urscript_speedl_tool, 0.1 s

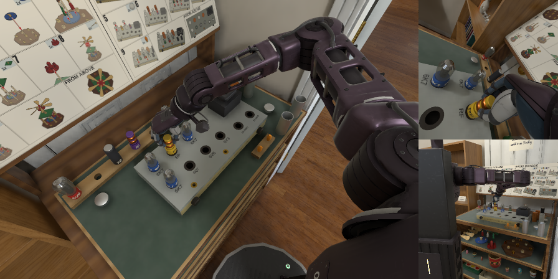R -120 500 334, -3 100 1, -99 -2 -17, 17, tips 13 23 104, 20 52 105, 5 53 105, -9 36 47, -19 35 43. Base. Camera 614, -1 83 56, 100 1 0

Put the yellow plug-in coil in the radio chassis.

speedl(in_tool([0.002, -0.003, 0.035, -0.01, 0.00, 0.03]), a=5)
rq_move(249)
set_thumb([0.000, 0.000, 0.000])
set_index([0.000, 0.000, 0.000])
set_middle([0.000, 0.000, 0.000])
set_ring([0.000, 0.000, 0.000])
set_little([0.000, 0.000, 0.000])
set_base([0.000, 0.000, 0.00])
